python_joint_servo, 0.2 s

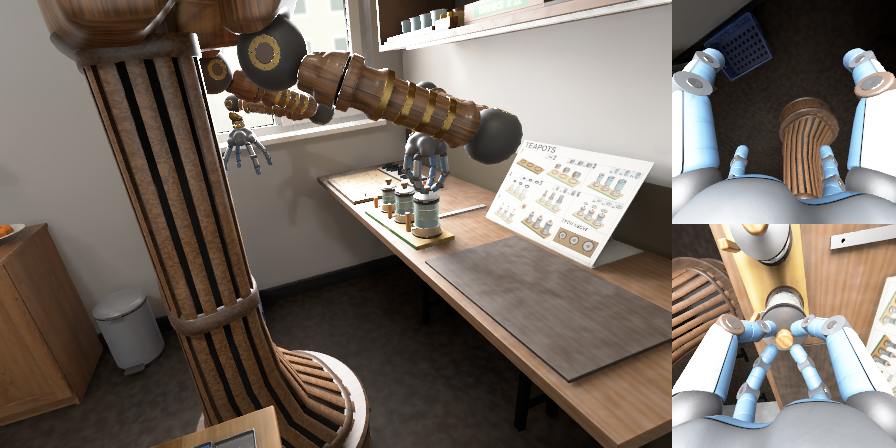R joints 37 64 -88 109 66 -100 137, 613 -80 185, -1 0 -100, 37 -93 0, 35, tips 0 -28 178, 27 0 178, 1 27 178, -27 0 178. L joints 8 68 92 121 -69 -100 56, 267 687 209, 0 0 -100, 100 7 0, 195, tips 0 110 179, 110 0 179, 0 -110 179, -110 0 179. Torso joints 391. Base. Camera -200 -908 570, 45 80 -39, 84 -52 -12
right.servo_j([0.643, 1.116, -1.527, 1.894, 1.148, -1.749, 2.395])
right.gripper.move(0.035)
right.move_thumb(0.000, -0.028, 0.178)
right.move_index(0.027, 0.000, 0.178)
right.move_middle(0.001, 0.027, 0.178)
right.move_ring(-0.027, 0.000, 0.178)
left.servo_j([0.139, 1.183, 1.609, 2.119, -1.211, -1.738, 0.982])
left.gripper.move(0.195)
left.move_thumb(0.000, 0.110, 0.179)
left.move_index(0.110, 0.000, 0.179)
left.move_middle(0.000, -0.110, 0.179)
left.move_ring(-0.110, 0.000, 0.179)
torso.move(0.391)
base.move(0.000, 0.000, 0.000)

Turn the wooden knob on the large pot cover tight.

right.servo_j([0.643, 1.163, -1.567, 1.892, 1.183, -1.702, 2.049])
right.gripper.move(0.039)
right.move_thumb(0.000, -0.029, 0.179)
right.move_index(0.028, 0.000, 0.179)
right.move_middle(0.001, 0.029, 0.178)
right.move_ring(-0.029, 0.000, 0.179)
left.servo_j([0.139, 1.182, 1.612, 2.118, -1.209, -1.736, 0.983])
torso.move(0.393)
